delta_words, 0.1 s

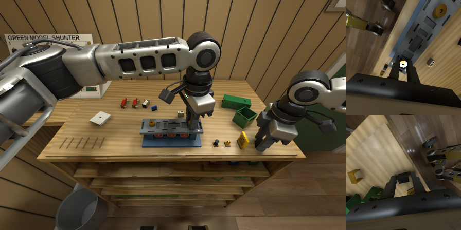R 289 363 237, 0 100 0, -35 0 -94, 40. L 58 300 268, 0 100 0, -32 0 95, 18. Base. Head 0 45. Camera 394, 0 71 71, 100 0 0

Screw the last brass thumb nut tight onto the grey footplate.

R right 0 L right 0 ccw 4 open 10 B500500500
